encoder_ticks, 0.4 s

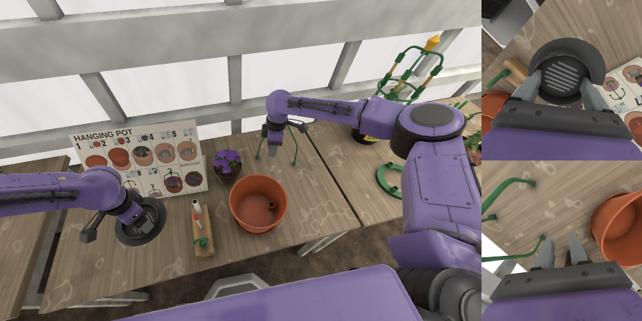R joints 98 36 64 81 -52 -87 -9, 566 -211 162, -6 0 -100, -96 26 5, 30. L joints 143 46 16 133 -66 -55 30, 369 248 168, 0 0 -100, 71 71 0, 77. Torso joints 756. Base. Head -10 54. Camera 122 -12 743, 58 -10 -81, -17 -99 0
3167,2462,2779,2965,1458,1055,1942,30,3675,2570,2236,3558,1300,1426,2384,77,756,0,0,2048,1936,2662

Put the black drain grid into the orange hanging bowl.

3167,2462,2779,2966,1455,1057,1944,30,3680,2516,2393,3555,1443,1334,2234,82,757,0,0,2048,1936,2662
